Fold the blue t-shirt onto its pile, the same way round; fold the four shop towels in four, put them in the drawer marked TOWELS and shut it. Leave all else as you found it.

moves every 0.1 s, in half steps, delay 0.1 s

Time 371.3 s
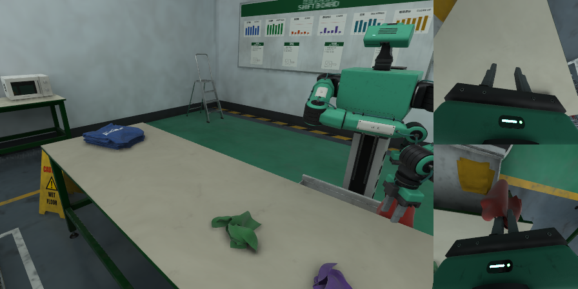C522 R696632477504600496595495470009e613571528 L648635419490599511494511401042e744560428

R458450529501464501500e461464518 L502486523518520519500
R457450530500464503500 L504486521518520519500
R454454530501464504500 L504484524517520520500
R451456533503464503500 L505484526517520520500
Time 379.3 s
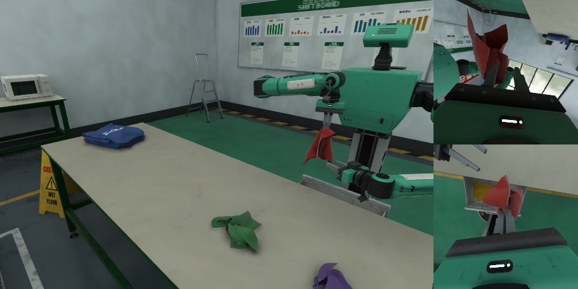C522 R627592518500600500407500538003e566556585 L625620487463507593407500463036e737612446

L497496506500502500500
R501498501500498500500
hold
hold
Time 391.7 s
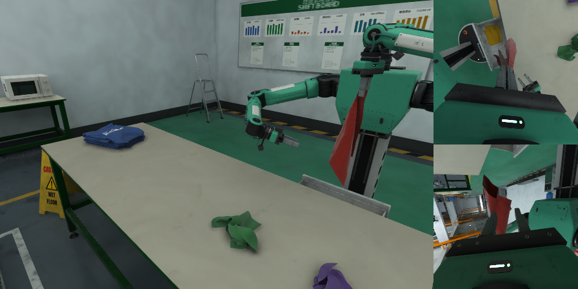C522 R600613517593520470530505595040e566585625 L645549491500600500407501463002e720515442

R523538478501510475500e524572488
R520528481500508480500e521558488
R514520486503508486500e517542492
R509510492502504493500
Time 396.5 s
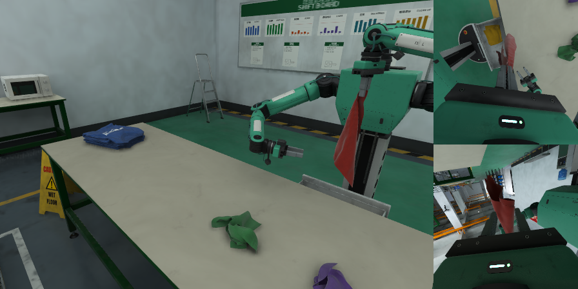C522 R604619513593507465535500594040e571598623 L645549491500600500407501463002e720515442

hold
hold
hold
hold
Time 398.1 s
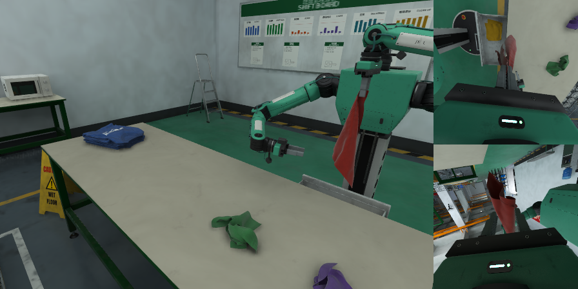C522 R604616512592507461540500592040e573602624 L645549490500600500429500429002e722512443

R506490494500504500500e506512500 L504498502500464500500
R504490496500504500500e507514499 L503498500500464500500
R506492494500504500500e508514500 L503498500500464500500
R506490494500504500500e507512499 L503498500499464501500
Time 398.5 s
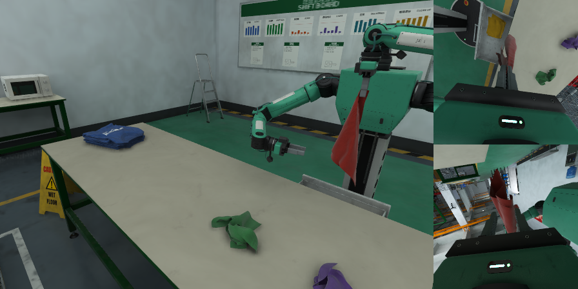C522 R605615511591507458542500591040e574604625 L645549490500600500448501415002e723510444

R506492494500504500500 L504498502499462501500
R507490496500504500500 L504498502500462500500
R507490496500504500500 L503500500500464500500
R506490494500506500500 L503498500500464500500
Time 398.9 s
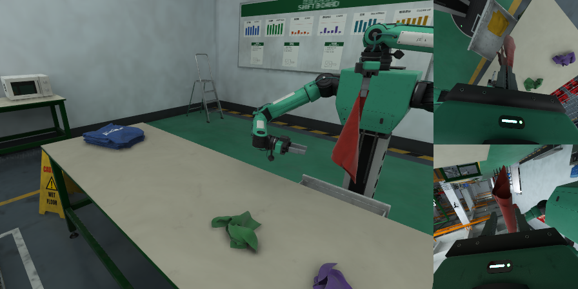C522 R606613509589507455545500589040e575605626 L645549490500600500476500403002e724507445

R507492493 L504498502500464500500
R507492493499504501500 L504498502500464500500e504486507
R507492493499504501500 L504498499500464500500
R506492494500504500500 L503498500500464500500
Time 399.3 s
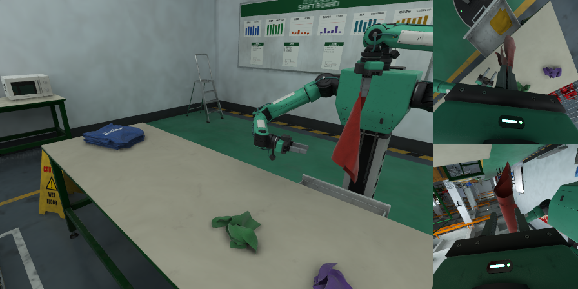C522 R606612508588507453548500588040e575605626 L645549491500600500499500400002e725504446

R506492494500504500500 L503498500500464500500
R509492495500504500500 L503498500499464501500
R509492495501504501500 L503498500499464501500
R509492495501504501500 L504500502500464500500e504484510
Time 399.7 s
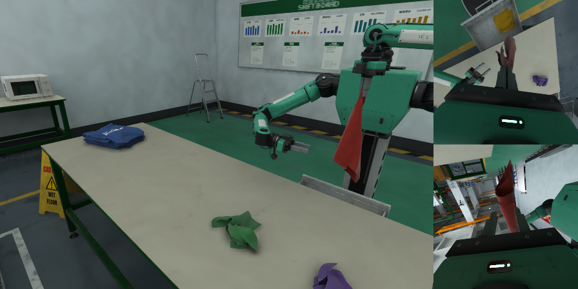C522 R608611506586507450550500586040e575605627 L645549490500600500529500404002e726502447

R509492495500504500500 L504498502500464500500
R509492495500506500500 L504498502500464500500
R509490492 L503498500500464500500
R509492492500504500500 L503500500500464500500
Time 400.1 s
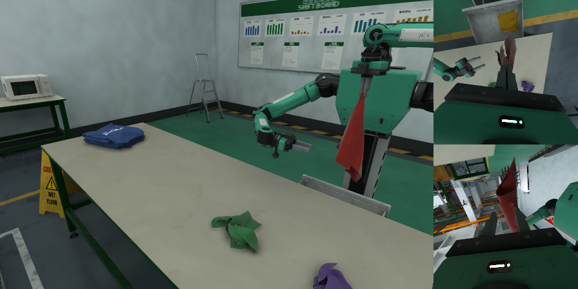C522 R609609505585507447553500585040e575605627 L645549491500600500551500414002e728499449

R510492493500504500500 L503498500500464500500
R510492493500504500500 L503498500500464500500
R511492492500504500500 L504498502499464501500e503484511
R511494492500504500500 L504498502499464501500
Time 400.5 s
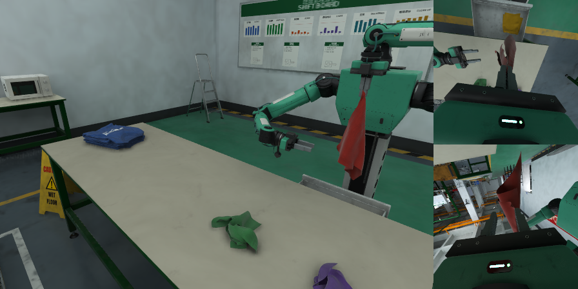C522 R610608503583507445555500583040e575605627 L645549490500600500572500431002e729496451

R511494492500504500500 L504498502500464500500
R511492492500504500500 L503498500500464500500
R510492490500504500500 L501500499500464500500
R513492490499506501500 L503498500500464500500
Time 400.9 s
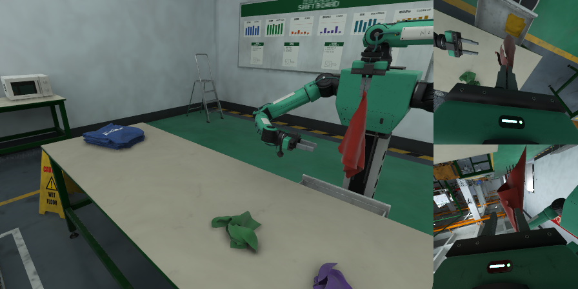C522 R612607501581507442558500582040e575605626 L645549490500600500588500452002e729494453

R513494490 L504498502500462500500e503484514
R513494490500504500500 L504498502499464501500
R513492490500504500500 L503498500497464500500
R513492490500504500500e496496493 L503498500500464500500
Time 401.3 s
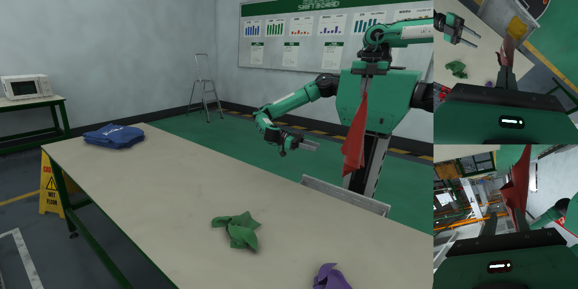C522 R614606499579507440561500580040e575606626 L645549491500600500597500477002e731490456

R512494489500504500500 L503498500500464500500
R513494488500504500500 L503498500500464500500
R514492489500504500500 L504498502500462500500
R516492490500504500500 L504500502500464500500e501484513
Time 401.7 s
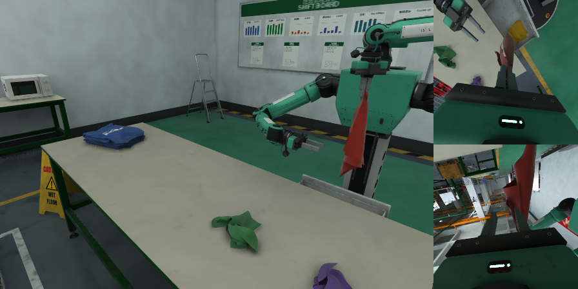C522 R617605497578507437563500578040e575605625 L645549490501600500600499505002e731488458

R513494490500504500500 L503498500499468501500
R511494492500504500500 L503498500499470501500
R510496493 L503500500500476500500
R509496495501502501500 L503498500500484500500
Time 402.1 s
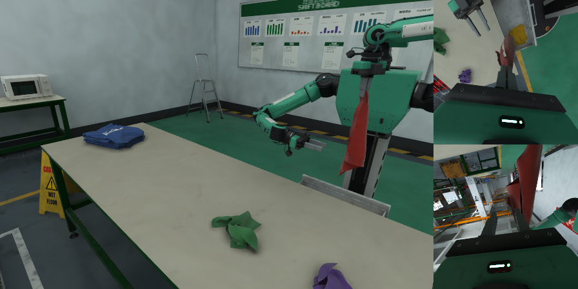C522 R619604495576507435565500576040e575606624 L645549490500600500596500528002e732485460

L503498500500492500500
L504498502
hold
hold
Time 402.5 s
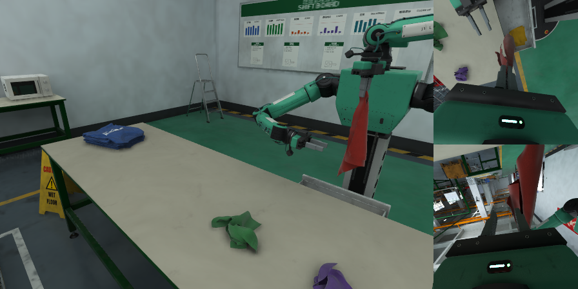C522 R619604494576507435565500576040e575605623 L645549490500600500596500529002e732484461

hold
hold
hold
hold
hold
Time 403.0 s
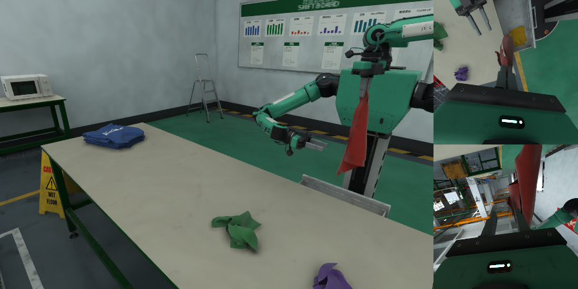C522 R619604494576507435565500576040e575605623 L645549490500600500596500529002e732485461

hold
hold
hold
hold
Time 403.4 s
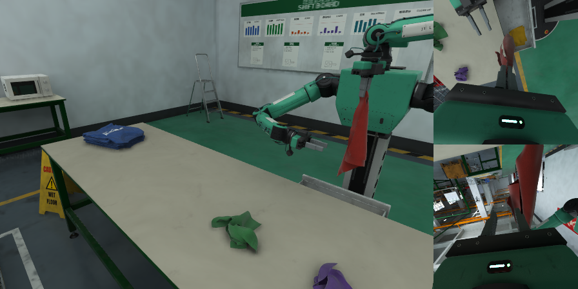C522 R619604494576507435565500576040e575605623 L645549490500600500596500529002e732485461

hold
hold
hold
hold
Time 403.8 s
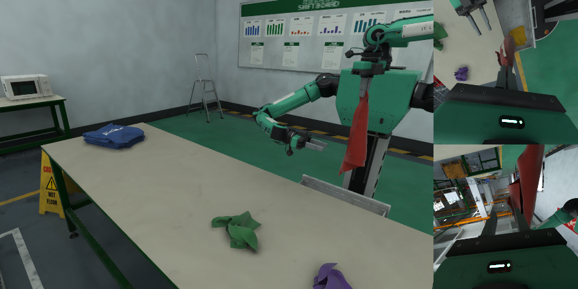C522 R619604494576507435565500576040e575605623 L645549490500600500596500529002e732485461

hold
hold
hold
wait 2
R513498496499500501497
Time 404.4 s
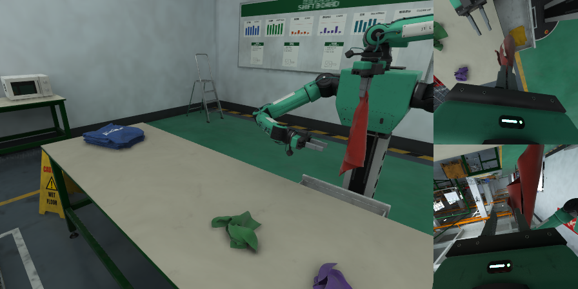C522 R619604494576507435565500576040e575605623 L645549490500600500596500529002e732485461

R523500492
R536500485500500500497
R543500481500500500495
R546500476e501506469
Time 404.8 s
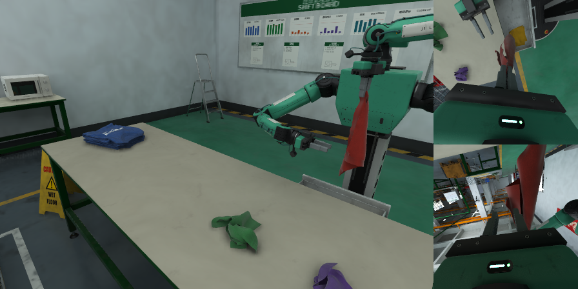C522 R625604491576507435565500576032e575607620 L645549490500600500596500529002e732485461

R544500474e501504466
R543500473e502506465
R540500473e504506463
R537502473e504506463
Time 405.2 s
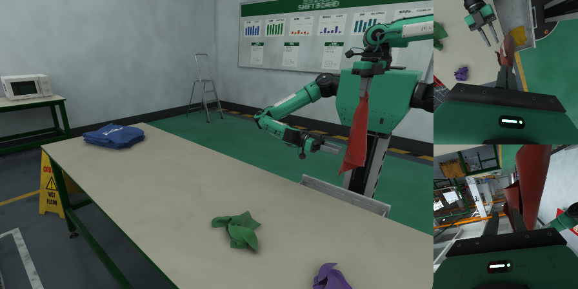C522 R635604485576507435565500576032e576608613 L645549490500600500596500529002e732485461

R532500475500500500497e504504466
R526500481
R519500488
R513500493
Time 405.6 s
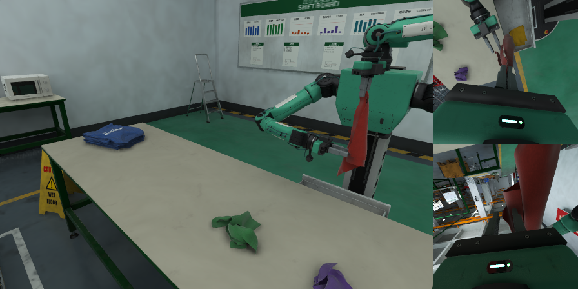C522 R639605481576507435565500576029e576609607 L645549490500600500596500529002e732485461

hold
hold
hold
hold
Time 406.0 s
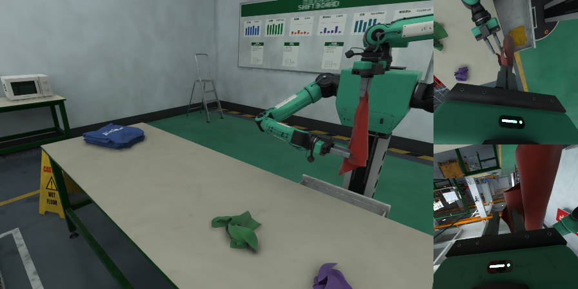C522 R640605481576507435565500576029e576609607 L645549490500600500596500529002e732485461

hold
hold
hold
hold
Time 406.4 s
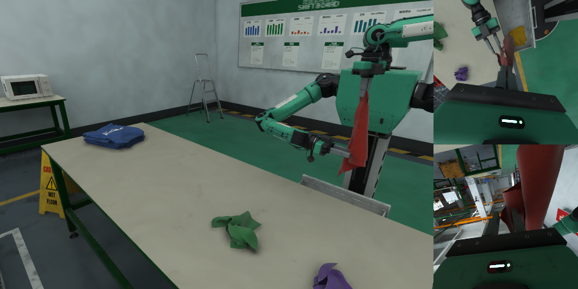C522 R640605481576507435565500576029e576609607 L645549490500600500596500529002e732485461

hold
hold
hold
R501498501500500500491
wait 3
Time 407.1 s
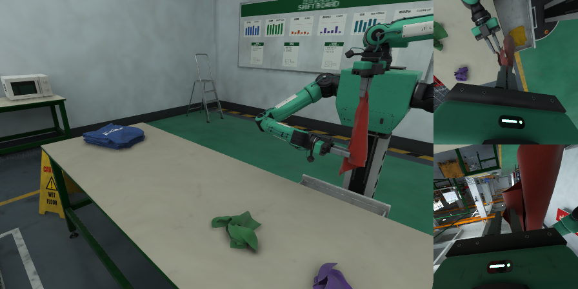C522 R640605481576507435565500576020e576609607 L645549490500600500596500529002e732485461

R503498500500500500490
hold
hold
hold
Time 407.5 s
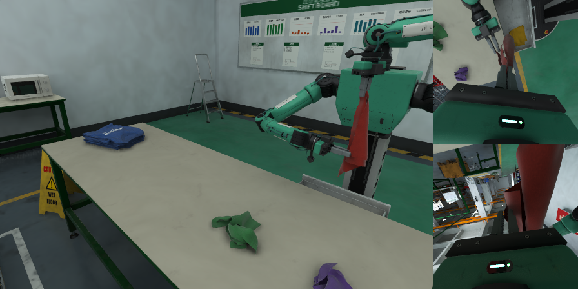C522 R640605481576507435565500576010e576609607 L645549490500600500596500529002e732485461

hold
hold
hold
hold
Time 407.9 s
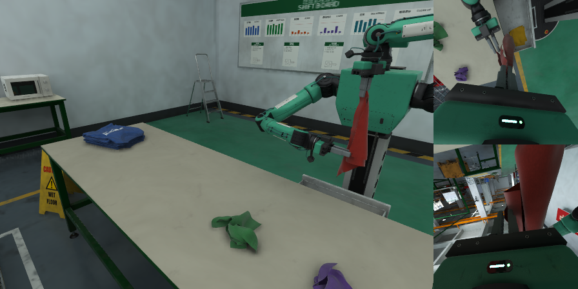C522 R640605481576507435565500576010e576609607 L645549490500600500596500529002e732485461

hold
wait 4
R501500501
hold
hold
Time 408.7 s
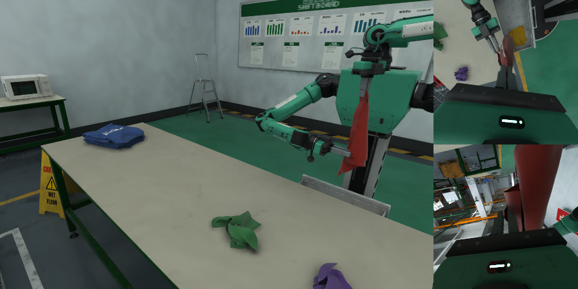C522 R640605481576507435565500576010e576609607 L645549490500600500596500529002e732485461

hold
hold
hold
hold
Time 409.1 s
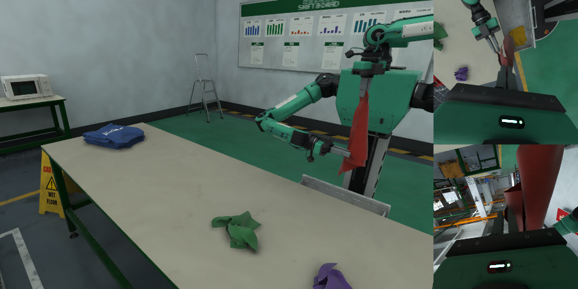C522 R640605481576507435565500576010e576609607 L645549490500600500596500529002e732485461

hold
hold
hold
hold
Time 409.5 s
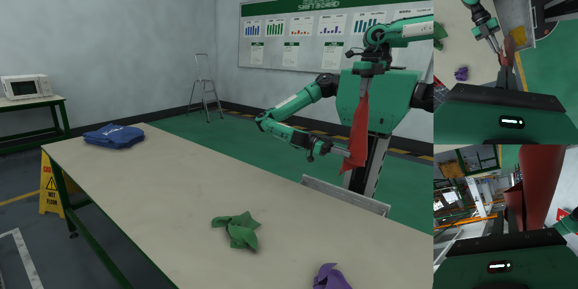C522 R640605481576507435565500576010e576609607 L645549490500600500596500529002e732485461

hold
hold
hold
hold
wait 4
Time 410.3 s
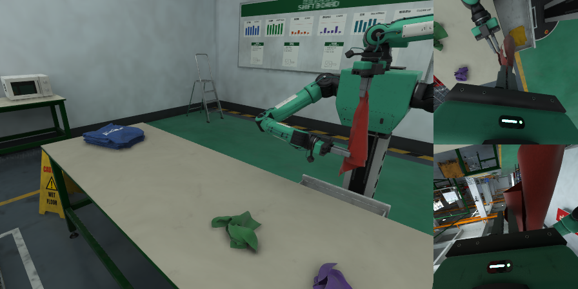C522 R640605481576507435565500576010e576609607 L645549490500600500596500529002e732485461

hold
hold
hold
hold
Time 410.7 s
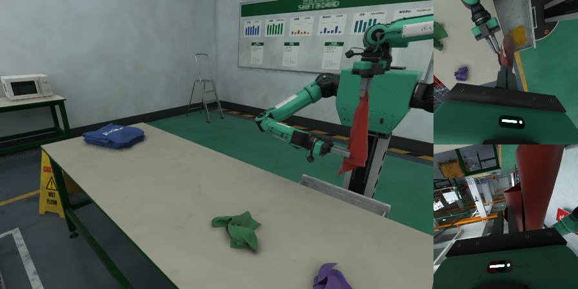C522 R640605481576507435565500576010e576609607 L645549490500600500596500529002e732485461

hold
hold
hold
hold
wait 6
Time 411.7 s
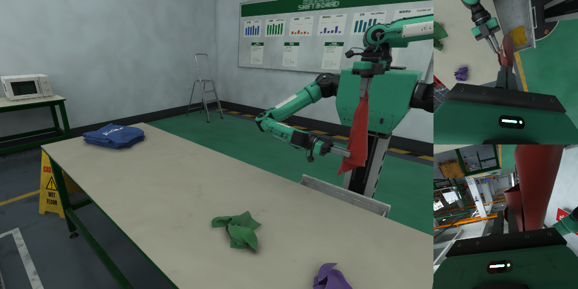C522 R640605481576507435565500576010e576609607 L645549490500600500596500529002e732485461

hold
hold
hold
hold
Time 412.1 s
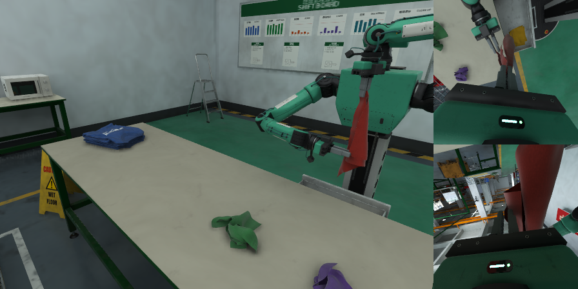C522 R640605481576507435565500576010e576609607 L645549490500600500596500529002e732485461

R501498501500500500495
R501498501500500500495
hold
hold
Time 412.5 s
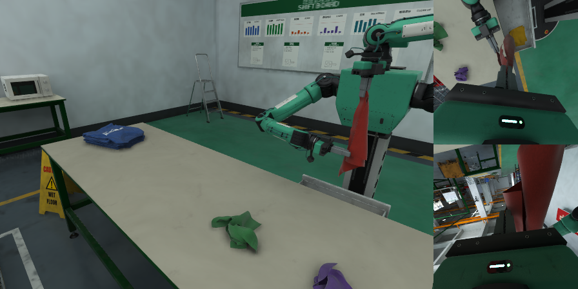C522 R640605481576507435565500576002e576609607 L645549490500600500596500529002e732485461

hold
hold
hold
hold
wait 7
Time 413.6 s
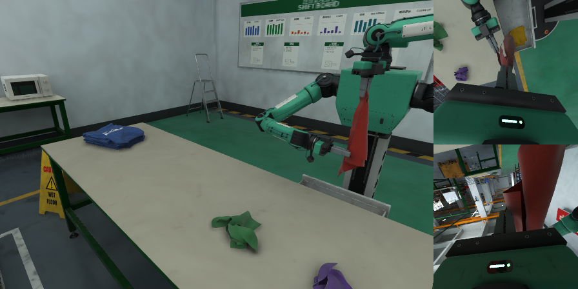C522 R640605481576507435565500576002e576609607 L645549490500600500596500529002e732485461

hold
hold
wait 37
R498498504501500501500 L503498500500506500500
R494498508504500504500 L506498500500514500500
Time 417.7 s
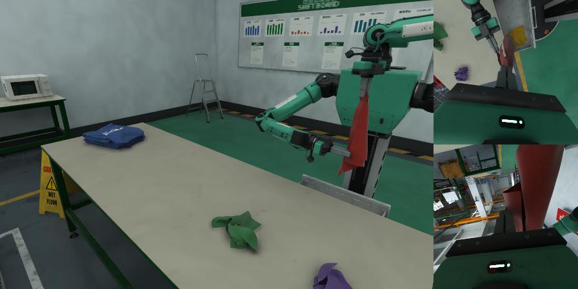C522 R640605481576507435565500576002e576609607 L645549490500600500596500529002e732485460

R490496513504500507500 L509500497500524500500
R487494515505500509500 L510500496500532500500
R484496518508500509500 L510500496500534500500e502514484
R484496518508500509500 L511502495500536500500e503514486
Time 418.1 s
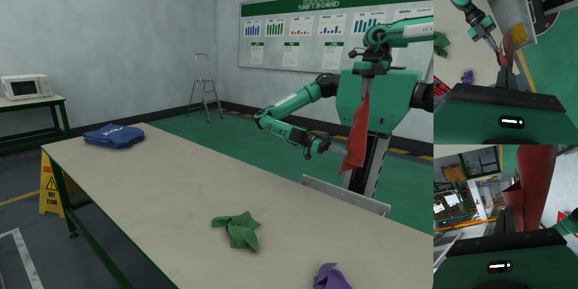C522 R637605483575513435565500576002e573603610 L647549490500600500600500510002e733487458

R488496520508500509500 L511502495500536500500
R488494520507500510500 L511502495500536500500
R487494518507500510500 L513504496500536500500
R488492517508500509500 L513504496500534500500
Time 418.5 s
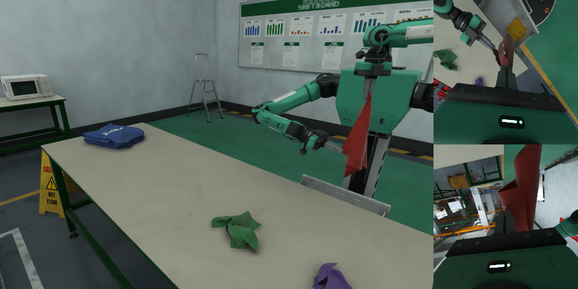C522 R633604487574522436565500576002e570596613 L648550488500600500599500484002e734491454

R490492518508500509500e486464508 L513504496500534500500
R490494518507500507500e487466510 L513506496501536499500
R488492517505500509500e490472510 L513504496500536500500
R491492517507500510500 L513504493500536500500
